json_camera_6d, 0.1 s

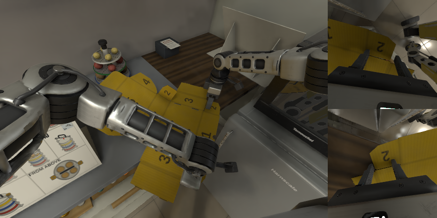R 212 -31 680, -3 69 72, -38 66 -65, 50. L 88 203 478, 5 53 85, -37 80 -47, 70. Base. Head -10 50. Camera 516, 0 -64 -77
{"right": {"position": [0.212, -0.031, 0.680], "rotation": [0.926, 0.291, -0.242, -0.377, 0.662, -0.648], "gripper": 0.050}, "left": {"position": [0.088, 0.203, 0.478], "rotation": [0.928, 0.289, -0.235, -0.369, 0.800, -0.472], "gripper": 0.070}, "base": [0.000, 0.000, 0.000], "head": [-0.175, 0.874]}

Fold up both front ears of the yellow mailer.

{"right": {"position": [0.212, -0.030, 0.681], "rotation": [0.926, 0.291, -0.241, -0.377, 0.663, -0.647], "gripper": 0.050}, "left": {"position": [0.087, 0.207, 0.483], "rotation": [0.927, 0.286, -0.242, -0.369, 0.810, -0.456], "gripper": 0.070}, "base": [0.000, 0.000, 0.000], "head": [-0.176, 0.873]}
